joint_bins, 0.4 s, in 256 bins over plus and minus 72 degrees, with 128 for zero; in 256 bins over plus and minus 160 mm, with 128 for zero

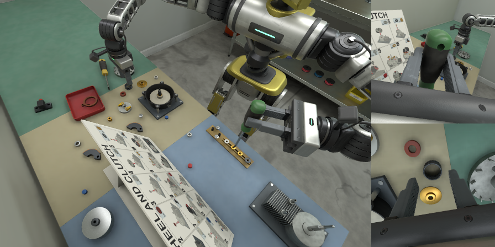R joints 107 70 -115 96 -85 81 35, 432 -396 53, -1 0 -100, -18 -98 0, 46. L joints 70 72 -63 115 -25 31 -66, 455 131 281, 34 -94 -6, -94 -34 0, 31. Torso joints 384. Base. Camera 742 151 594, -46 -32 -83, -63 77 5

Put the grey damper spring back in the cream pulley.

129 127 123 127 128 124 128 107 128 128 128 128 128 128 128 0 128 128 128 128
